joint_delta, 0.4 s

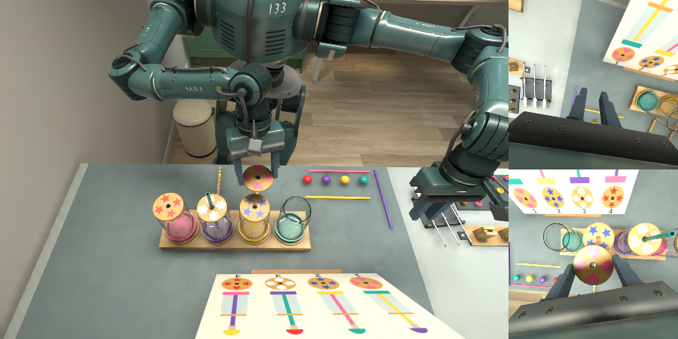R joints 84 1 -73 85 67 -95 51, 477 103 230, 30 16 -94, 48 -88 1, 69. L joints 112 73 -105 90 -89 87 -148, 482 460 234, 17 4 -98, 26 -97 0, 24. Torso joints 415. Base. Camera 770 156 726, -52 -11 -84, -24 97 2

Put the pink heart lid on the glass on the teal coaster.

R522340505239508582286489 L500500500500501500500500 B500500500
